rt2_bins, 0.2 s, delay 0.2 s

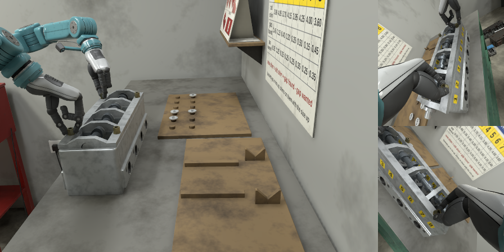R 495 -68 147, 0 0 -100, 100 9 0, 1, tips 14 35 124, 16 58 125, 7 44 65. L 536 218 147, 1 1 -100, -55 83 0, 1, tips 15 -35 124, 16 -58 125, 7 -44 65. Base. Camera 702 -809 430, 9 92 -38, 99 -12 -4

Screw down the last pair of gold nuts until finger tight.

0 128 129 127 127 128 70 255 128 128 128 128 128 128 128 128 128 128 128 128 128 128 71 255 128 128 128 128 128 128 128 128 128 128 128 128
